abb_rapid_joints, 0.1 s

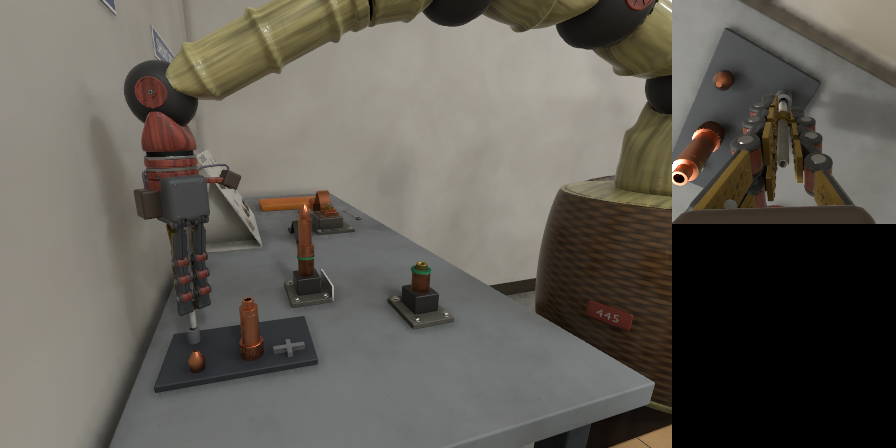R joints 23 65 9 43 0 63 -37, 793 -315 84, 0 0 -100, 25 -97 -1, 9. Torso joints 328. Base. Camera 843 177 311, -51 -82 -26, -85 53 -1
MoveAbsJ [22.6,64.9,9.0,42.6,0.3,63.3,-37.3], vmax, fine, tool0;
g_MoveTo 9.0;
Set_torso [328.0];
Set_base [0.0,0.0,0.0];

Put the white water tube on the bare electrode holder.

MoveAbsJ [22.8,55.3,13.0,51.9,0.3,59.9,-37.6], vmax, fine, tool0;
g_MoveTo 6.8;
